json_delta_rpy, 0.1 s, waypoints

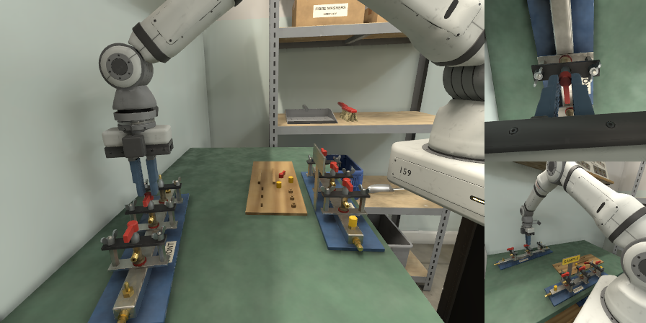R 714 -118 120, 0 0 -100, -99 14 0, 14. Base. Camera 643 373 320, -23 -92 -31, -97 25 -3

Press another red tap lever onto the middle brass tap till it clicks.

{"arm": {"position": {"x": 0.2, "y": 0.0, "z": -0.3}, "rotation": {"roll": 0.2, "pitch": -0.2, "yaw": -0.3}, "grip": 0.00}, "base": {"forward": -0.5, "left": 0.0, "turn_left": 0.0}}
